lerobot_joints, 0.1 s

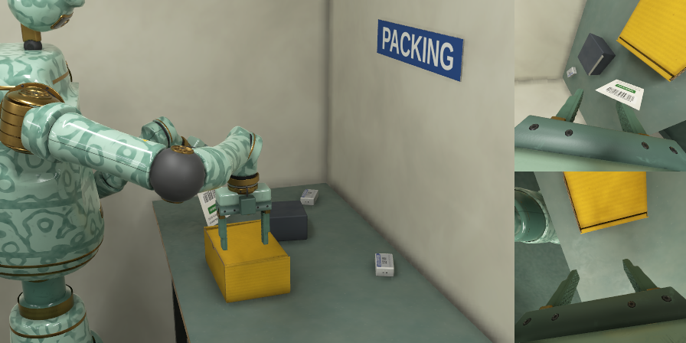R joints 79 43 -89 105 108 -101 1, 445 -194 181, 0 0 -100, 100 4 0, 80. L joints 10 3 -29 127 14 -126 -5, 437 180 200, 64 30 -71, -65 -29 -71, 60. Torso joints 409. Base. Camera 180 -1494 782, 21 92 -32, 97 -23 -2
{"right_j1.pos": 79.3, "right_j2.pos": 43.0, "right_j3.pos": -89.0, "right_j4.pos": 104.5, "right_j5.pos": 108.5, "right_j6.pos": -101.1, "right_j7.pos": 0.9, "right_grip.pos": 72, "left_j1.pos": 10.4, "left_j2.pos": 3.5, "left_j3.pos": -29.3, "left_j4.pos": 127.4, "left_j5.pos": 14.4, "left_j6.pos": -126.2, "left_j7.pos": -4.9, "left_grip.pos": 54, "t1.pos": 408.6, "forward.pos": 0.0, "left.pos": 0.0, "turn_left.pos": 0.0}

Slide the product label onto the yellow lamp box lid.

{"right_j1.pos": 79.3, "right_j2.pos": 43.0, "right_j3.pos": -89.0, "right_j4.pos": 104.5, "right_j5.pos": 108.5, "right_j6.pos": -101.1, "right_j7.pos": 0.8, "right_grip.pos": 72, "left_j1.pos": 10.8, "left_j2.pos": 4.3, "left_j3.pos": -28.8, "left_j4.pos": 127.1, "left_j5.pos": 15.5, "left_j6.pos": -125.3, "left_j7.pos": -5.7, "left_grip.pos": 54, "t1.pos": 408.6, "forward.pos": -0.6, "left.pos": -6.3, "turn_left.pos": 0.6}
